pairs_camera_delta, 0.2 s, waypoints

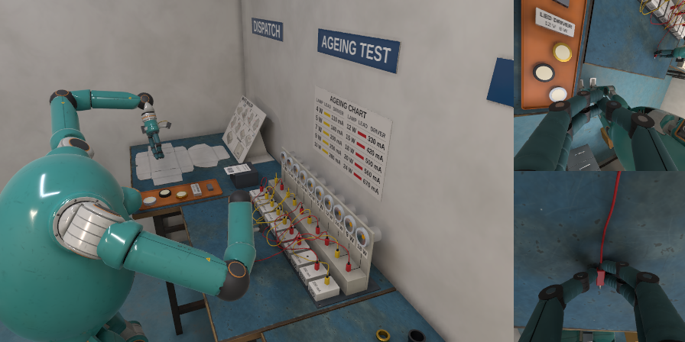R -51 304 1194, 0 90 44, 41 40 -82, 6, tips 0 -11 144, 12 12 146, -12 13 146. L -405 -66 1480, 27 96 -2, 40 -13 -91, 0, tips 0 5 144, 12 -3 146, -12 -3 146. Base. Camera 824, -3 -89 -45

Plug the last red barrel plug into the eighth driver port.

R: position x=-1 y=-11 z=-8 rotation rx=+0.1 ry=-0.1 rz=+0.1 grip=-6 thumb thumb_x=+0 thumb_y=+9 thumb_z=-4 index index_x=+0 index_y=-7 index_z=-2 middle middle_x=+0 middle_y=-8 middle_z=-3 | L: position x=+1 y=+0 z=+0 rotation rx=+0.3 ry=+0.3 rz=-0.1 grip=+1 thumb thumb_x=+0 thumb_y=-1 thumb_z=+0 index index_x=+0 index_y=+0 index_z=+0 middle middle_x=+0 middle_y=+0 middle_z=-1 | base forward=+0 left=+0 turn_left=+0.0
